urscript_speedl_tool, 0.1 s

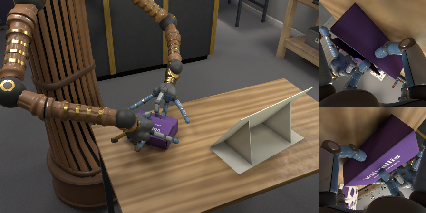R -63 946 1097, 24 76 60, 29 -64 71, 48, tips 0 -33 163, 146 0 158, 0 35 163, -146 0 157. L -12 950 1221, -31 55 -77, 21 83 51, 23, tips 0 21 162, 146 0 158, 0 -22 162, -146 0 157. Base. Camera 1010, 0 59 81, 100 0 0

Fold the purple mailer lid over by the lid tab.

speedl(in_tool([-0.004, 0.014, 0.003, 0.12, -0.01, 0.01]), a=5) # right
rq_move(193) # right
set_thumb([0.000, 0.000, 0.000]) # right
set_index([0.000, 0.000, 0.000]) # right
set_middle([0.000, 0.000, 0.000]) # right
set_ring([0.000, 0.000, 0.000]) # right
speedl(in_tool([0.000, 0.000, 0.000, 0.00, 0.00, 0.00]), a=5) # left
rq_move(244) # left
set_thumb([0.000, 0.000, 0.000]) # left
set_index([0.000, 0.000, 0.000]) # left
set_middle([0.000, 0.000, 0.000]) # left
set_ring([0.000, 0.000, 0.000]) # left
set_base([0.000, 0.000, 0.00])
